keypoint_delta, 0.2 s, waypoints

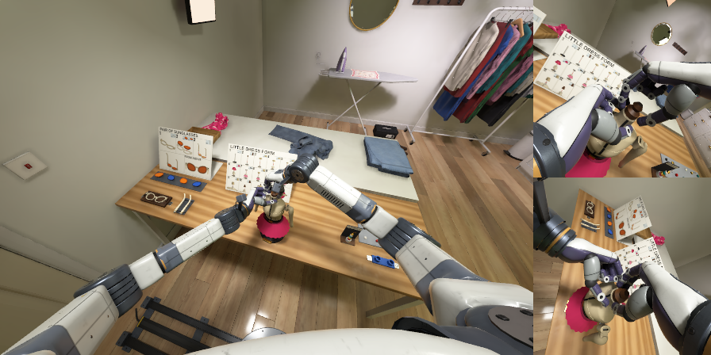R 32 564 462, 1 100 0, -70 1 72, 30, tips 15 24 124, 24 69 125, 6 69 125, -10 40 64, -22 40 57. L 25 592 461, 91 35 21, 23 0 -97, 19, tips 15 -24 124, 15 -70 125, 6 -45 63, -10 -43 56, -22 -42 51. Base. Head -8 46. Camera 893, 0 72 70, 100 0 0

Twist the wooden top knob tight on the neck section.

R501499501506500521489500479t500500500i500500500m500500500r500500502l500500502 L500500501496501514503501484t502468488i505532488m500501500r500500500l501501501 B500500500
